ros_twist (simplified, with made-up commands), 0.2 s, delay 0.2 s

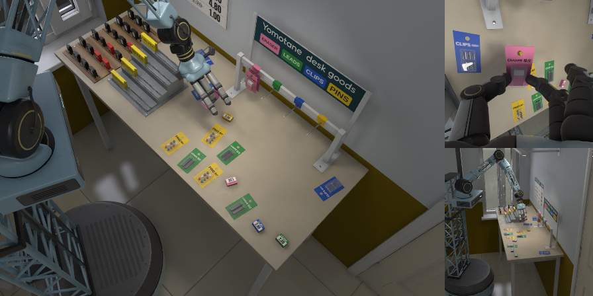R 636 201 950, 27 -36 -89, 15 -90 41, 27, tips 0 -27 176, 30 98 175, 0 24 178, -30 102 173. Base. Camera 303 -620 2087, 23 45 -86, 92 -39 4

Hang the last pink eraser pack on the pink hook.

twist: {linear: {x: 0.004, y: -0.045, z: 0.057}, angular: {x: 0.12, y: -0.52, z: 0.64}}
gripper: {position: 0.012}
thumb: {thumb_x: 0.000, thumb_y: 0.000, thumb_z: 0.000}
index: {index_x: 0.000, index_y: 0.000, index_z: 0.000}
middle: {middle_x: 0.000, middle_y: 0.000, middle_z: 0.000}
ring: {ring_x: 0.000, ring_y: -0.010, ring_z: 0.003}
cmd_vel: {linear: {x: 0.000, y: 0.000}, angular: {z: 0.00}}
